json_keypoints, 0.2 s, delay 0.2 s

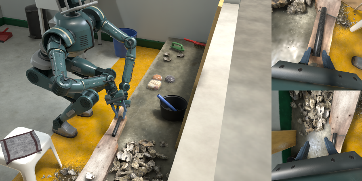R 435 -233 417, 41 -9 -91, -85 -39 -35, 50. L 366 -71 231, 7 -56 -83, -99 -13 0, 37. Camera 943 -1464 1453, -27 79 -55, 94 33 2
{"right": {"points": [385.7, -222.1, 525.9, 465.3, -219.5, 429.4, 405.2, -247.0, 404.9]}, "left": {"points": [357.0, -3.9, 330.3, 337.5, -74.6, 231.1, 393.8, -67.4, 231.1]}}

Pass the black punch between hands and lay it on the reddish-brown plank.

{"right": {"points": [385.8, -222.2, 525.9, 465.4, -219.7, 429.5, 405.3, -247.1, 404.9]}, "left": {"points": [359.3, -1.6, 339.2, 337.1, -72.8, 240.1, 399.1, -64.7, 240.2]}}
